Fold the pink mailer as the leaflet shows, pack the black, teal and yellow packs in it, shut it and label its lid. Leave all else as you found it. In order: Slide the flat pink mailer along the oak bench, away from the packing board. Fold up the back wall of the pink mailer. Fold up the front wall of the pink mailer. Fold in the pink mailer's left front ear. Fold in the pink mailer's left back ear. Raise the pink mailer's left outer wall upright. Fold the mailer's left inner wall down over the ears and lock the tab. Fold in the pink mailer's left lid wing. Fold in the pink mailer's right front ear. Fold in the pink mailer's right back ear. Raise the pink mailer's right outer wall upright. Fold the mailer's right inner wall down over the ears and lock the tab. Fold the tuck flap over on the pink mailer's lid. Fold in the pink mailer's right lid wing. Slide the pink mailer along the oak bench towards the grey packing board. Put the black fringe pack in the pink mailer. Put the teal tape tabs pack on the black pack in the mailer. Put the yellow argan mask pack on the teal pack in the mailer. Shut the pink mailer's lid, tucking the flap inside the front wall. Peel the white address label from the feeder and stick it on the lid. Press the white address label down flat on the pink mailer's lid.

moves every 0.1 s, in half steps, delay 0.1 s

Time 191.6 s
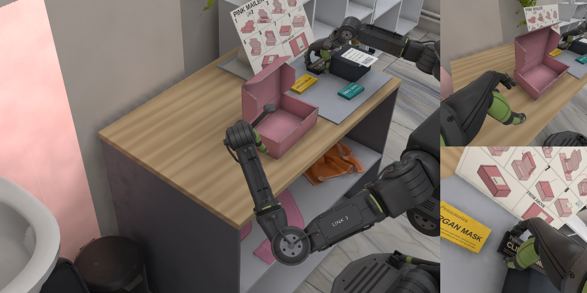C541 R585789691500600500427500569054t515512624i523581626m506581626r490540566l479539559e670750640 L520761550549582530553500415069t515496624i524411625m506411625r490460566l478461560e537763457

Rt500502500i500499500m500498499
Rt501508500i500498500m500497499r500500499l500500499
Rt501515499i500496500m500496499r500500497l500500497
Ri500495499m500495499
Rt501514498i499493499m500493499r500500497l501500497
R502488500m500492498r500500497l501501498
R500476500l501501498
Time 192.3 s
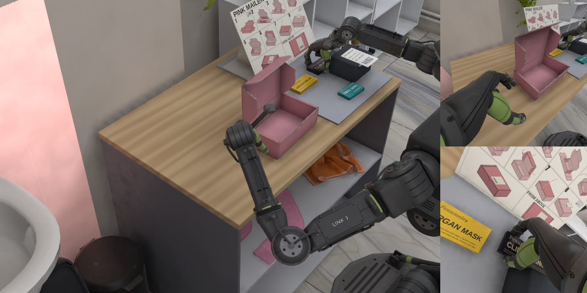C541 R585789691500600500427500569051t515514625i524580625m506580625r490540563l479539556e670750640 L520761550549582530553500415069t515496624i524411625m506411625r490460566l478461560e537763457

R497458503i500493499r500500497l500500498
R492444507
R492454507t500514498r500501497l500500498
R498480502
hold
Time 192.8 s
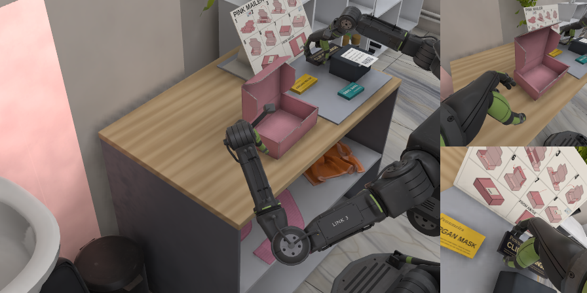C541 R584779692500600500427500569051t515514624i524579625m506580625r490540559l479540553e667745640 L520761550549582530553500415069t515496624i524411625m506411625r490460566l478461560e537763457

Rm500493499r499501499l500501499
R502496498
R504468482500494500500
R507432461500486500500r500501499l500501499
R505432431502486500500
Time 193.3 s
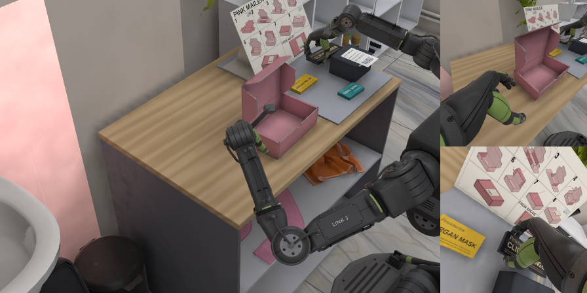C541 R584777691500600500426500568051t515514624i524580625m506580626r490541557l478541552e668744640 L520761550549582530553500415069t515496624i524411625m506411625r490460566l478461560e537763457

R499458410502490498500e523488505
R494482398e522492503
R490494395498498500500
R490498395
R491500394 L502498500
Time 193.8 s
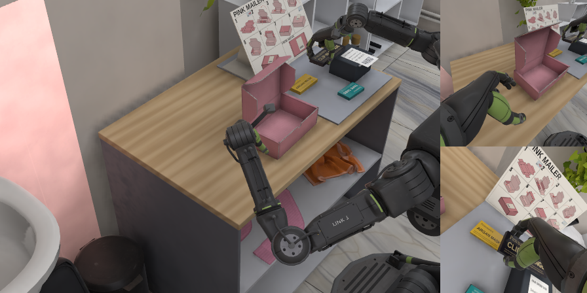C541 R583767664500600501421500562051t515514624i524580625m506580626r490542556l478542551e674742641 L520761550549582530553500415069t515496624i524411625m506411625r490460566l478461560e537763457

R491498394
R491500394
R490500395
R488498397
R481498400e451492491
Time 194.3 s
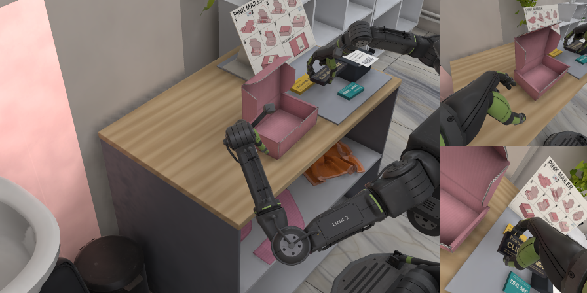C541 R580767638500600500421500562051t515514624i524580625m506580626r490542556l478542551e670743641 L520761550549582530553500415069t515496624i524411625m506411625r490460566l478461560e537763457

R469498401 Le498496500
R455498406
R446496412t502514498r500501499
R440502417
R438500417
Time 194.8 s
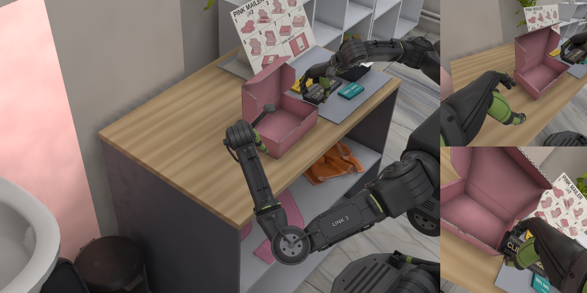C541 R569767612500600500421500562051t515514624i524580625m506580626r490542556l478542551e652741635 L520761550549582530553500415069t515496624i524411625m506411625r490460566l478461560e537762457

R438500417
R438500419
R433502424
R428504435
R423516467
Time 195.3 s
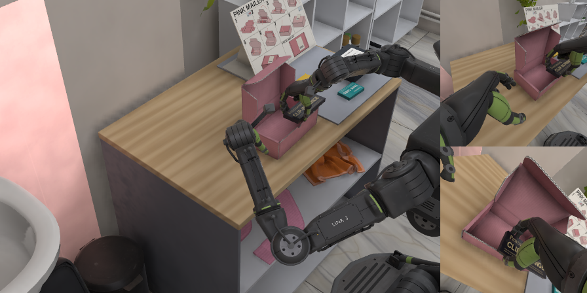C541 R551768590501600500421500562051t516514624i524580625m506580626r490543556l478542551e629740621 L520761550549582530553500415069t515496624i524411625m506411625r490460566l478461560e537762457

R422532501e460492456
R445560517e480498477
R476582515e497522495
R494582509
R501562504
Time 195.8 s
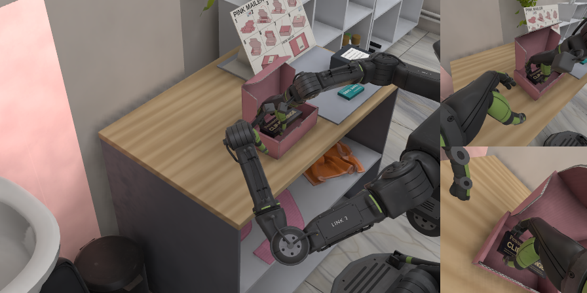C541 R535781588501600500421501561051t516514624i524580625m506580626r490543556l478542551e620741611 L520761550549582530553500415069t515496624i524411625m506411625r490460566l478461560e537762457

R502532500
hold
R502498500t500514498
hold
hold
hold
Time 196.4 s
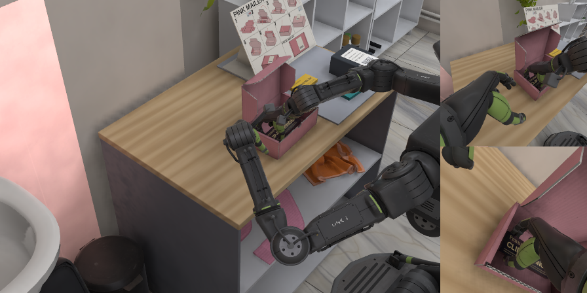C541 R534790588500600500421500561051t516514624i524580625m506580626r490543556l478542551e621746612 L520761550549582530553500415069t515496624i524411625m506411625r490460566l478461560e537762457

hold
R502496502
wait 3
Rt500508499i500496500m500496499
Rt500501500i500499500m500499500
Rt500498500i500502500m500502500
Rt500497500i500504500m500504500
Rt500493500i500508500m500508500r500499501l500499501
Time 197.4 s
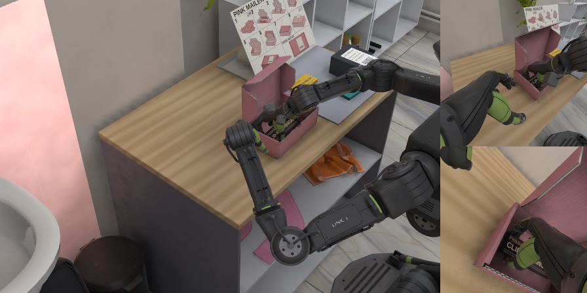C541 R534790589500600500421500561055t515512624i524581625m506581626r490543556l478542551e621746612 L520761550549582530553500415069t515496624i524411625m506411625r490460566l478461560e537762457

Rt500491500i500509500m500509500r500499502
Rt500493500i500506500m500506500r500500505l501498505
Rt500497500r500499504l501499504
Rr500499507l501498504
Rl501498503
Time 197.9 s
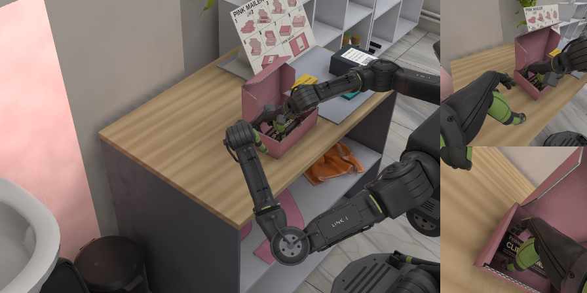C541 R534790589500600500421500561072t515503624i524590625m507590626r490541561l479540555e621746612 L520761550549582530553500415069t515496624i524411625m506411625r490460566l478461560e537762457

Rr500499504
Rr500500502l500500502
R511484506t500503500i499499500m500499500r500500501l500501502
R529452527t500507500i499496500m500497499r500500499l500501500
R546422543t500502500i500499500m500499500r500500501l500501501
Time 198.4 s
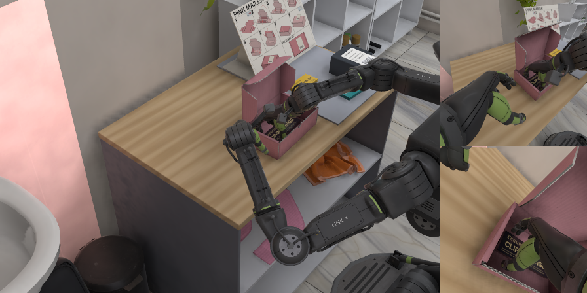C541 R535788590500600500421500561070t515505624i524590625m507590626r490540566l479538559e621745612 L520761550549582530553500415069t515496624i524411625m506411625r490460566l478461560e537762457

R555414547t500499500
R564424533i500501500r500500501e543464544
R583448506e546474541
R595470498t500499500e554488543
R592486527e567500548
